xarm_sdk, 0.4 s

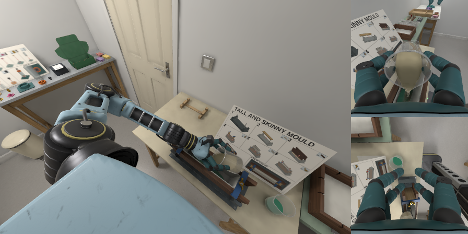R 347 -340 1177, 0 0 -100, -100 1 0, 20, tips 19 -18 131, 19 18 131, -19 18 131, -19 -18 131. L 354 3 1115, 32 -88 -36, -94 -34 -1, 55, tips 19 34 131, 19 -37 131, -19 -38 131, -19 34 131. Base. Head 39 51. Camera 112 47 1573, 49 40 -78, 63 -78 0
right.set_servo_cartesian([347.1, -340.5, 1176.6, 179.9, -0.1, -90.4])
right.set_gripper_position(151)
right.move_thumb(18.6, -18.1, 131.1)
right.move_index(18.6, 17.9, 130.9)
right.move_middle(-18.6, 18.2, 131.2)
right.move_ring(-18.6, -18.1, 131.2)
left.set_servo_cartesian([354.3, 2.8, 1115.2, -178.7, -69.2, -71.6])
left.set_gripper_position(421)
left.move_thumb(18.7, 34.1, 130.7)
left.move_index(18.6, -37.5, 130.9)
left.move_middle(-18.6, -37.6, 131.1)
left.move_ring(-18.6, 34.3, 131.0)
base.move(0.0, 0.0, 0.0)
head.move(39.1, 50.9)

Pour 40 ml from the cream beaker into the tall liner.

right.set_servo_cartesian([347.1, -340.6, 1176.6, 180.0, -0.1, -90.4])
right.move_thumb(18.6, -17.6, 131.3)
right.move_index(18.6, 17.9, 130.8)
right.move_middle(-18.6, 18.7, 131.3)
right.move_ring(-18.6, -18.4, 131.2)
left.set_servo_cartesian([354.2, 2.6, 1114.9, -178.7, -69.2, -71.6])
left.set_gripper_position(309)
left.move_thumb(18.5, 24.5, 129.2)
left.move_index(18.6, -19.8, 128.2)
left.move_middle(-18.6, -20.0, 128.4)
left.move_ring(-18.6, 17.7, 127.5)
